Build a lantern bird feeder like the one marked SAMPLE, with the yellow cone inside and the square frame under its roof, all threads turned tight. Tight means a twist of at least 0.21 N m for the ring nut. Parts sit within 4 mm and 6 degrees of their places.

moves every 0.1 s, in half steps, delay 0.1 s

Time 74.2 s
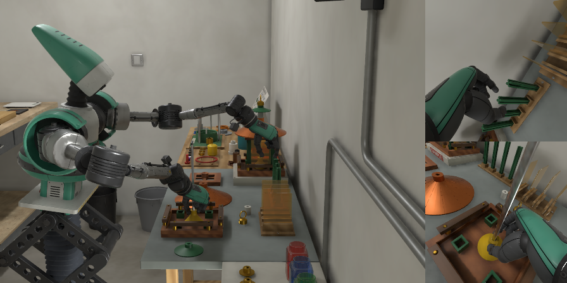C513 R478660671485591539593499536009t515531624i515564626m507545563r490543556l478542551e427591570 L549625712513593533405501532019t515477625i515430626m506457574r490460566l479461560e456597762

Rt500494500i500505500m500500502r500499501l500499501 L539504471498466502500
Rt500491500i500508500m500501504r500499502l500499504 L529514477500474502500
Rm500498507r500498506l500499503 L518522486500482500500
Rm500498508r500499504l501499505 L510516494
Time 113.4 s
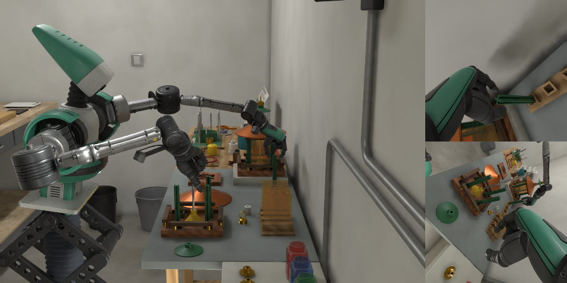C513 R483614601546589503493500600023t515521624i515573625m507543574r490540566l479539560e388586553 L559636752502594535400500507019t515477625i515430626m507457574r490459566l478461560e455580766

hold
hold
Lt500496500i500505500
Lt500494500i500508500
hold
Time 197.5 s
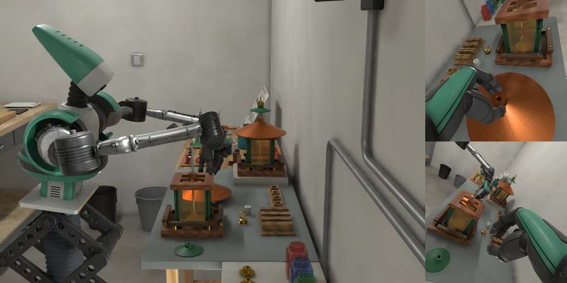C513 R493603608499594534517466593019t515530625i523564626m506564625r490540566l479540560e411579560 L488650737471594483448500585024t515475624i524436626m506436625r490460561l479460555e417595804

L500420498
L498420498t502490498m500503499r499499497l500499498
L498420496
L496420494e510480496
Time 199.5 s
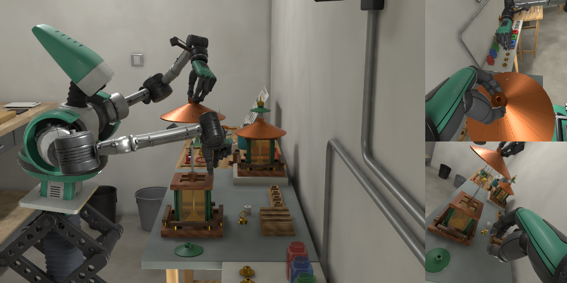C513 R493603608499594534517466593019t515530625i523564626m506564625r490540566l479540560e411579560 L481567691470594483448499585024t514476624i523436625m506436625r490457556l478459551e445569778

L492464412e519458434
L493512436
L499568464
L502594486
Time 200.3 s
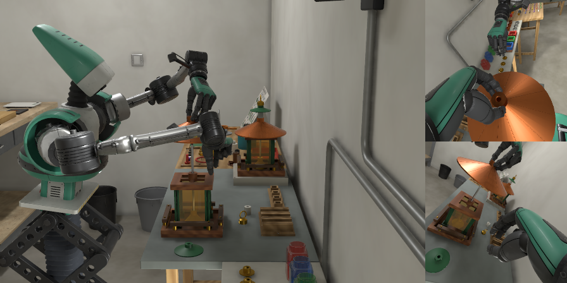C513 R493603609499594534517466593019t515530625i523564626m506564625r490540566l479540560e411579560 L480582671470594482448500586024t514476624i524436625m506436625r490457556l478459551e450571771

L498508500
hold
hold
L500498500
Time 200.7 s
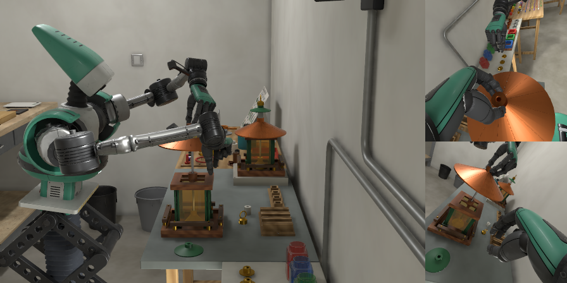C513 R493603608499594534517466593019t515530625i523564626m506564625r490540566l479540560e411579560 L480586671470594482448500586024t514476624i524436625m506436625r490457556l478459551e450573772

L500498500
hold
L500500500502500498500
L500502500504500496500
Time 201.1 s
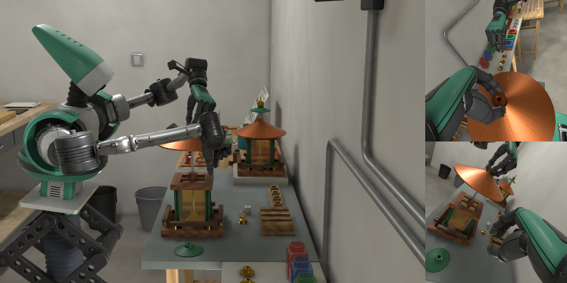C513 R493603608499594534517466593019t515530625i523564626m506564625r490540566l479540560e411579560 L480586671470594482448500586024t514476624i524436625m506436625r490457556l478459551e450573772

L498500500506500496500
L498500500
L500500500504500498500
L500502500
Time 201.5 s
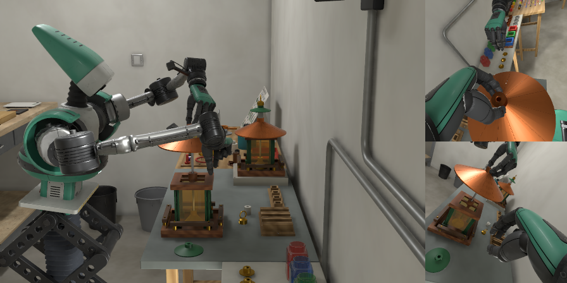C513 R493603608499594534517466593019t515530625i523564626m506564625r490540566l479540560e411579560 L480587671473595485448498585024t514476624i524436625m506436625r490457556l478459551e450572771

L500500500502500498500t502489497m500502499
hold
L498496500
hold
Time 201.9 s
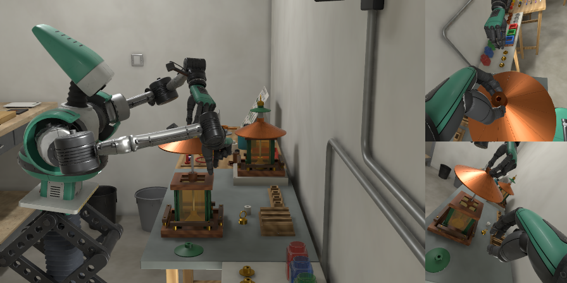C513 R493603608499594534517466593019t515530625i523564626m506564625r490540566l479540560e411579560 L480588671474596487448497585024t514475624i524436626m506436625r490457556l478459551e450572771

hold
L498498500498500498500
L498500502496500498500
L498502502496500498500
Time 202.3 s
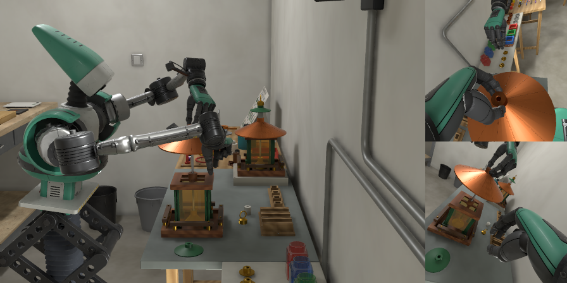C513 R493603608499594534517466593019t515530625i523564626m506564625r490540566l479540560e411579560 L480587671474596487448498585024t514475624i524436626m506436625r490457556l478459551e450572771

L498506502496500498500
L500510502
L500512500
L500514500
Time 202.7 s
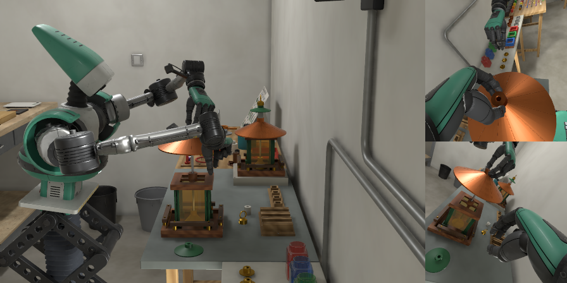C513 R493603608499594534517466593019t515530625i523564626m506564625r490540566l479540560e411579560 L480589671475596484448501585024t514475624i524436626m506436625r490457556l478459551e450573773

L500514500
hold
L498500500
hold
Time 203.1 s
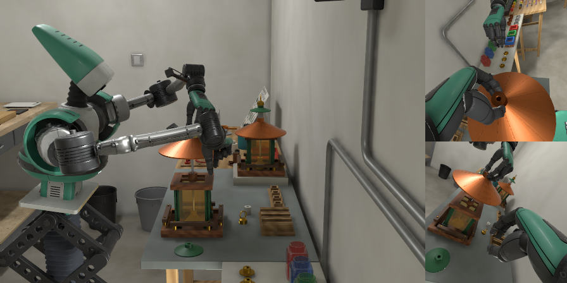C513 R493603608499594534517466593019t515530625i523564626m506564625r490540566l479540560e411579560 L480592671475596484448501585024t514475624i524436626m506436625r490457556l478459551e450575774

hold
L500518500
L500540500
L500552502
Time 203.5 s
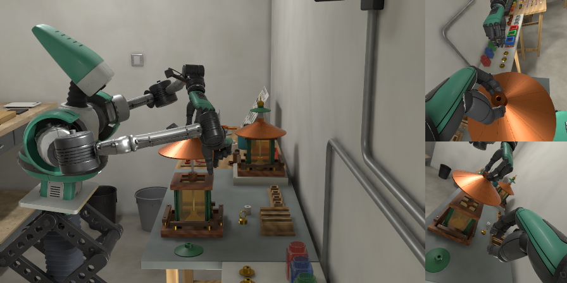C513 R493603608499594534517466593019t515530625i523564626m506564625r490540566l479540560e411579560 L480594671475596484448501585024t514475624i524436626m506436625r490457556l478459551e450575774

L500554502e496518512
L498554500e496514510
L498554500
L500550500
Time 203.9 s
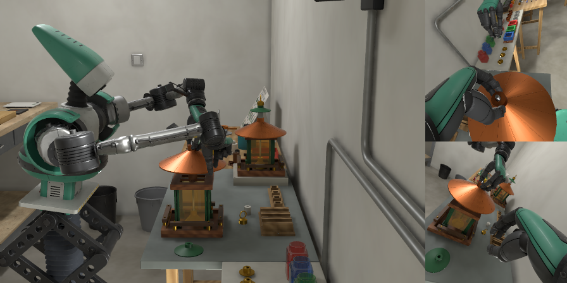C513 R493603608499594534517466593019t515530625i523564626m506564625r490540566l479540560e411579560 L480606671475596484448501585024t514475624i524436626m506436625r490457556l478459551e449580776

L500544500
L500530500
L498520500t502493499i499505499
L498508500t501498500i500502500m500501500
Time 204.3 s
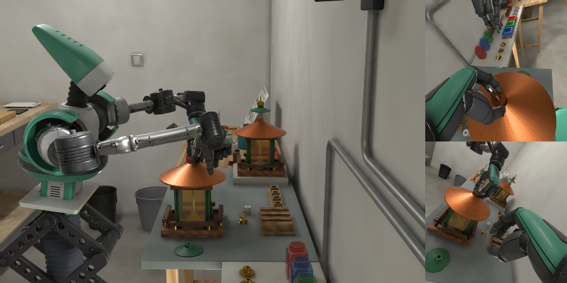C513 R493603608499594534517466593019t515530625i523564626m506564625r490540566l479540560e411579560 L480616671475596484448501585024t515475624i524436626m506436625r490457556l478459551e449584777

Lt500501500i500499500m500499500
Lt500501500m500498500
Lt500502500i500498500m500498500
Lt500502500i500498500m500497500
Lt500505500i500493500m500493500r500501501l500501501
Lt500509500i500488500m500489500r500501502l501502503
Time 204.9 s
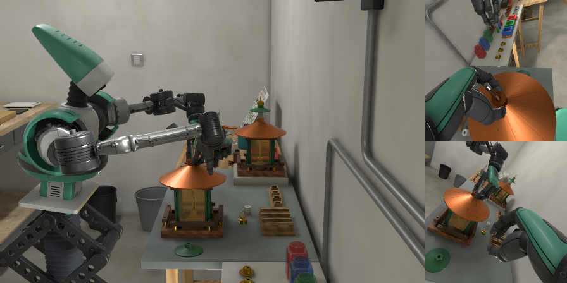C513 R493603608499594534517466593019t515530625i523564626m506564625r490540566l479540560e411579560 L479617671475596484448501585030t515478624i524433626m506433625r490457556l478459551e449585778

Lt500506500r500502506l500502505
Lm500494500r500501504
Lr500501506l500500502
Lr500501505l501500502
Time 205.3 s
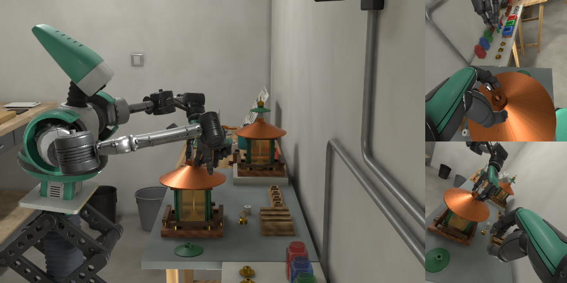C513 R493603608499594534517466593019t515530625i523564626m506564625r490540566l479540560e411579560 L479617671475596484448501585048t514485624i524422626m506422625r490459561l478461556e449585778

L502496502r500501503
L508482506r500500502
L518466512l500500502
L530456519
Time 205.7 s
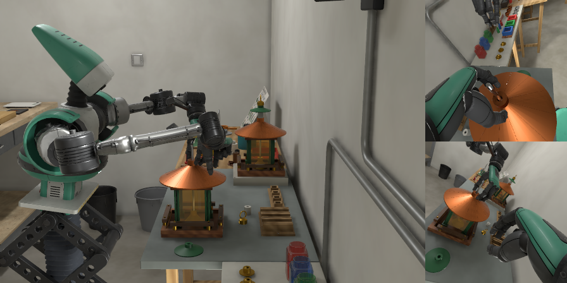C513 R493603608499594534517466593019t515530625i523564626m506564625r490540566l479540560e411579560 L480615672475596484448501585049t514485624i524421626m506421625r490460565l479461557e449584778

L541456523
L541478523l500500501
L536500519502500498500
L522508510
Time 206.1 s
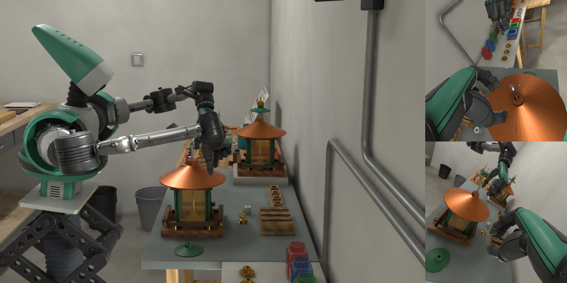C513 R493603608499594534517466593019t515530625i523564626m506564625r490540566l479540560e411579560 L488608676475596484448501585049t514485624i524421626m506421625r490460566l479461559e449583777

Le500496500
L500500500500500500500
hold
hold
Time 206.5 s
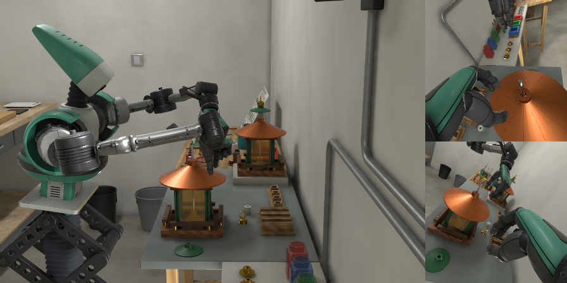C513 R493603608499594534517466593019t515530625i523564626m506564625r490540566l479540560e411579560 L491609678476596485448500585049t514485624i524421626m506421625r490460566l478461560e449583777

Lt500503501i499496501m500505498
Lt501511501i497487501m499521488
Lt501520500i495479499m499532468
Lt500522498i494479497m500527459
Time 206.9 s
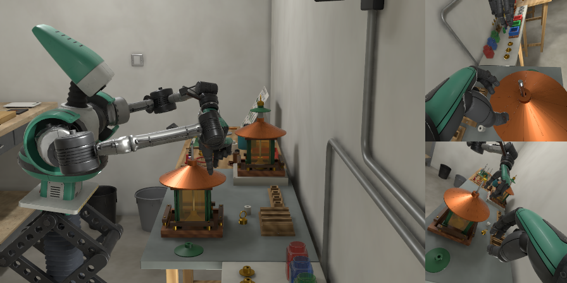C513 R493603608499594534517466593019t515530625i523564626m506564625r490540566l479540560e411579560 L491609678476596485448500585053t515492625i522412627m505436617r490460566l478461560e449583777

Lt500517498i494486497m501514468
Lm501501483
Lm501501492
Lm500500495
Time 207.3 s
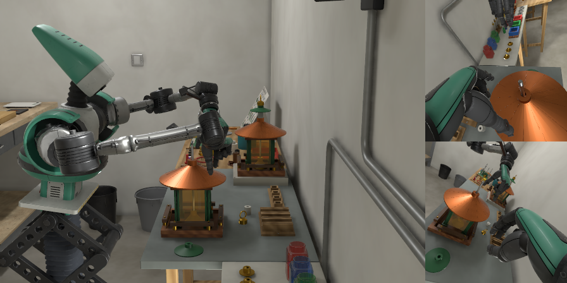C513 R493603608499594534517466593019t515530625i523564626m506564625r490540566l479540560e411579560 L491609678476596485448500585072t515512623i515395624m506456578r490460566l478461560e449583777

L502502502t500493502i500502501
L518514508t500487501i500508501
L540528519t500485501i500512501
L559540527t500489500i500512501
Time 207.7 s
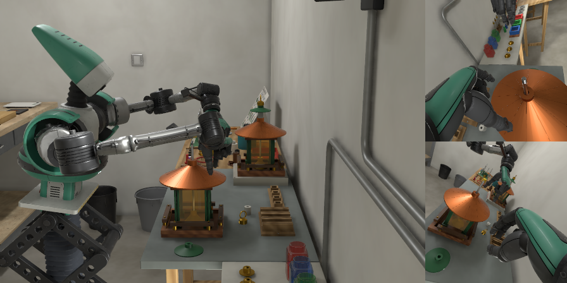C513 R492603608499594534517466593019t515530625i523564626m506564625r490540566l479540560e411579560 L494611679476596485448500585059t515503625i515401625m506456574r490460566l478461560e449583777

L571550534502500498500t500490500i500512500
L575556534t500488500i500512500e510518484
L573558534t500488500i500511500
L569562534t500498500i500501500
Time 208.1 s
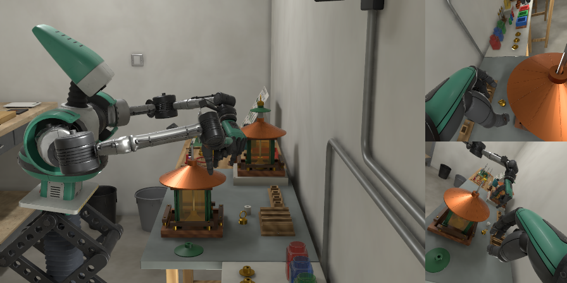C513 R493603608499594534517466593019t515530625i523564626m506564625r490540566l479540560e411579560 L509622686476596486448500586037t515489625i515417625m506456574r490460566l478461560e451588774

L565570529502500498500t500495500i500506500m500500498r500500499l500500499
L557578525t500499500i500504500m501500500r500501500l501500500
L546584521t500497500m500500501
L534590517t500497500i500504500m500500501r499500500e506532478
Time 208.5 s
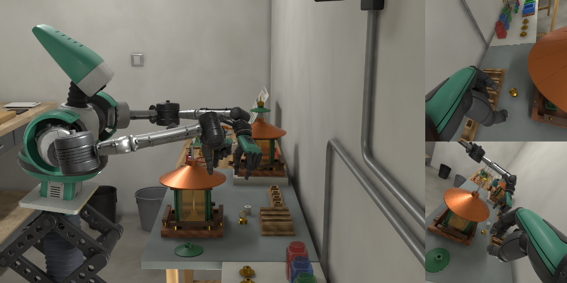C513 R493603608499594534517466593019t515530625i523564626m506564625r490540566l479540560e411579560 L523638693477596487448499586029t515484625i515423626m506456574r490460566l479461559e454595768

L524592511t500492499i500508499m500500498r500499498l500500498e504532478
L514578506t500499500i500499500m499500500r500499500l499500500
L506560502t500502500i500497500m500500501r500500501l500500501
L502532502l500500501
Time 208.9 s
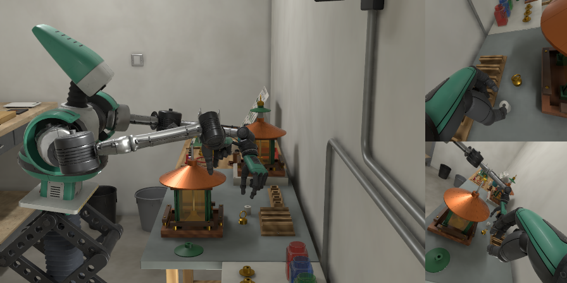C513 R493603608499594534517466593019t515530625i523564626m506564625r490540566l479540560e411579560 L527657695477596487448499586023t515480624i515426625m506457573r490459565l478461559e455602763

hold
L500498500
hold
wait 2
L500520500
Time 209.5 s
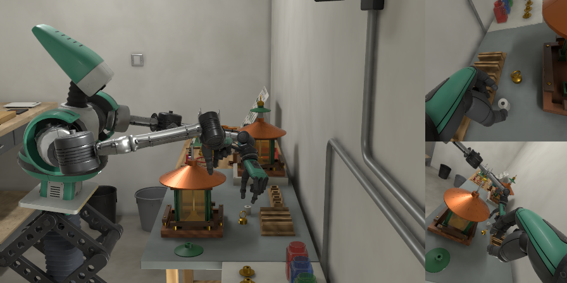C513 R493603608499594534517466593019t515530625i523564626m506564625r490540566l479540560e411579560 L527659695477597487448499586028t515483624i515424625m506456575r490460566l478461560e455604762

L498540502
L498546500
L500538500
L500524500
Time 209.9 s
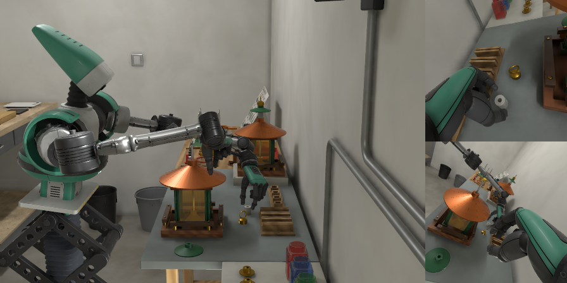C513 R493603608499594534517466593019t515530625i523564626m506564625r490540566l479540560e411579560 L527666695477597487448499586028t515483624i515424625m506456575r490460566l478461560e455607761

hold
hold
Lt500496500i500503500
Lt500494500i500505500
Lt500494500i500505500
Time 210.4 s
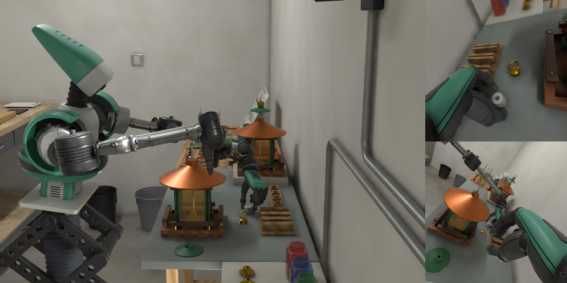C513 R493603608499594534517466593019t515530625i523564626m506564625r490540566l479540560e411579560 L527669695477597487448499586027t515482624i515424625m506456575r490460566l478461560e454609760

Lt500495500i500505500
Lt500496500i500505500
Lt500496500i500505500
Lt500496500i500505500
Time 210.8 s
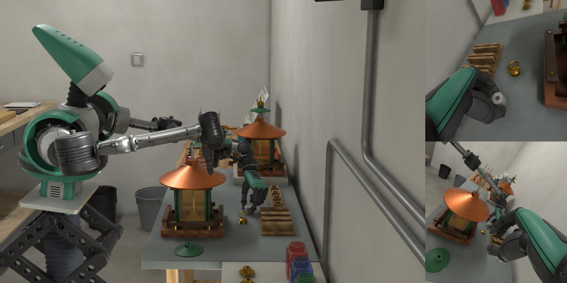C513 R493603608499594534517466593019t515530625i523564626m506564625r490540566l479540560e411579560 L527669695477597487448499586017t515475625i515430626m506456575r490460566l478461560e454609760

Lt500495500i500505500
Lt500495500i500505500
Lt500495500i500505500
Lt500497499i500504499m500500499
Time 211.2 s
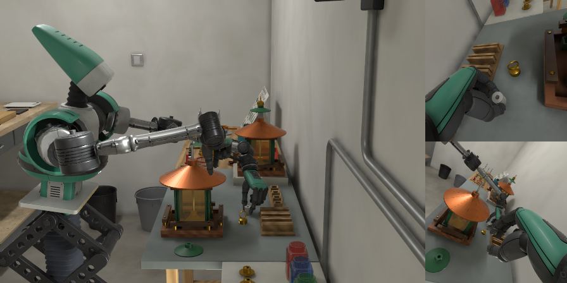C513 R493603608499594534517466593019t515530625i523564626m506564625r490540566l479540560e411579560 L527669695477597487448499586010t515471625i515435626m506456575r490460566l478461560e454609760

Lt500493497i501508497m500500497r500500498l501500498
L500496500t500490496i501510496r500500497
L498472500m500500497r500500497l501500497
L498444500t501489498m500500497r500500497e502470516
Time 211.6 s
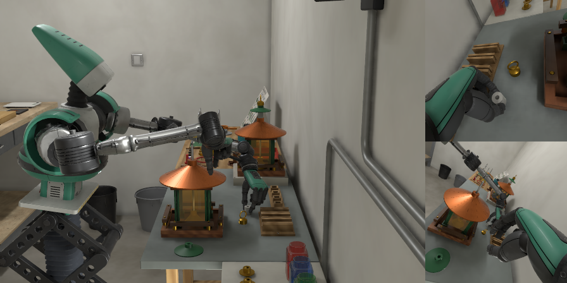C513 R493603608499594534517466593019t515530625i523564626m506564625r490540566l479540560e411579560 L527669695477597487448499586008t515470624i515437625m506456572r490460564l479461558e455609760

L496426498i502510498m500500497r500500497l501500497
L492420498m500500497r500500497
L488420496
L484420494m500500497r500499497l500500498
